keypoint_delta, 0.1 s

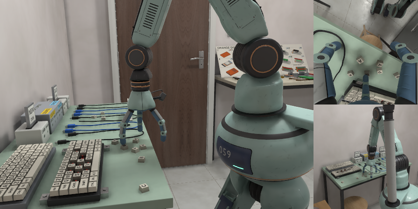R -55 296 815, 0 100 -1, 16 -1 -99, 127, tips 0 -72 147, 62 36 147, -62 36 147. Base. Camera 1173, -1 23 97, 100 2 0

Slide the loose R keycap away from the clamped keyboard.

R492489511502500484498500516t500507500i490494500m510495500 B500500500
